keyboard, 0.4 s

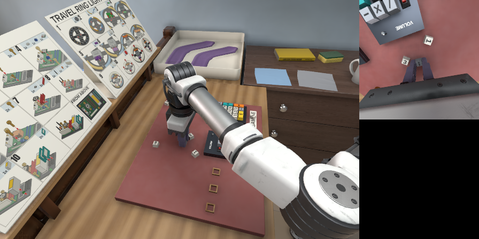R -13 482 439, 0 100 -1, -35 -1 -94, 16. Camera 1387, -4 67 74, 100 6 0

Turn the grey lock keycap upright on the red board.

> d3 r11 s1 q4 x16
